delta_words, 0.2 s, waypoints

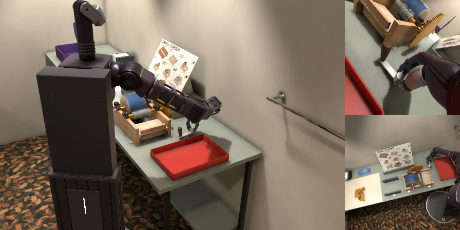R 115 924 1597, -9 100 -5, -77 -4 64, 14, tips 13 26 105, 20 53 105, 5 52 105, -8 34 52, -17 33 47. Base. Camera 963, 1 47 88, 100 -1 0

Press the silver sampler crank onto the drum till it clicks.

R left 3 up 56 away 4 tipaway 1 tipright 1 close 14t502515495i498493498m500493497r500500498l500500498 B500500500
